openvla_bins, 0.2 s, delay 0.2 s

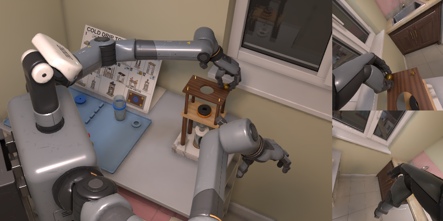R 252 153 1219, -3 69 72, 92 -27 30, 96, tips 17 -13 122, 29 106 123, 6 107 125, -18 107 121. L 227 -95 1704, -4 68 73, -100 -8 2, 17, tips 17 -30 123, 25 -64 125, 6 -63 124, -13 -40 59. Base. Camera 2315, 3 -69 -72

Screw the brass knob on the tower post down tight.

128 128 128 128 128 128 255 128 128 128 128 128 128 128 128 128 128 128 128 128 129 127 127 154 154 5 127 128 128 128 128 128 128 128 128 128 127 127 128 128 128
